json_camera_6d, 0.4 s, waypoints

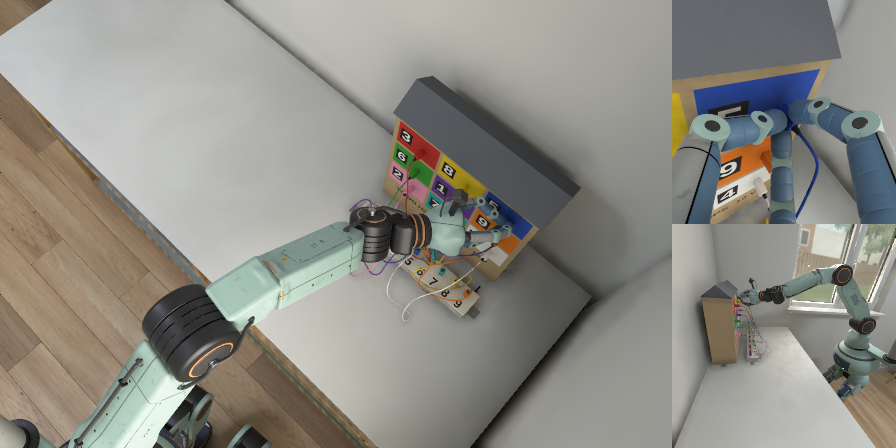R 298 2 1080, 96 -6 26, 9 99 -12, 7, tips 0 -6 142, 14 5 145, -13 5 145. Base. Camera 1284, 1 -38 -92
{"arm": {"position": [0.298, 0.002, 1.080], "rotation": [0.254, -0.140, -0.957, 0.095, 0.988, -0.119], "gripper": 0.007, "thumb": [0.000, -0.006, 0.142], "index": [0.014, 0.005, 0.145], "middle": [-0.013, 0.005, 0.145]}, "base": [0.000, 0.000, 0.000]}

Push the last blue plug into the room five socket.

{"arm": {"position": [0.293, 0.007, 1.078], "rotation": [0.254, -0.139, -0.957, 0.094, 0.988, -0.119], "gripper": 0.017, "thumb": [0.000, -0.017, 0.145], "index": [0.016, 0.009, 0.146], "middle": [-0.016, 0.008, 0.146]}, "base": [0.000, 0.000, 0.000]}
